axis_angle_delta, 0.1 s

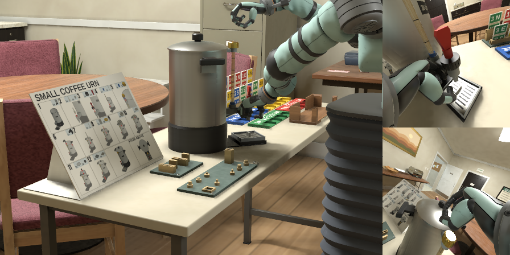R 557 -80 403, 21 57 -79, 79 38 49, 0, tips 14 33 89, 17 42 91, 6 37 57. L 535 -149 87, 24 -41 -88, -88 -47 -2, 12, tips 14 -22 91, 14 -56 92, 5 -37 62. Base. Camera -433 1608 548, 55 -80 -24, -82 -57 0

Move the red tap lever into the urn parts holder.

right position: 0.0 -0.1 0.0; rotation: 0.77 0.63 -0.02 0.2; thumb: 0.1 0.2 0.0; index: 0.1 -0.1 -0.1; middle: 0.0 0.0 -0.1
left position: 0.1 -0.2 0.0; rotation: 0.49 0.02 -0.87 0.5; thumb: 0.0 0.0 0.0; index: 0.0 0.0 0.0; middle: 0.0 0.0 0.0
base: 0.1 -0.6 0.4
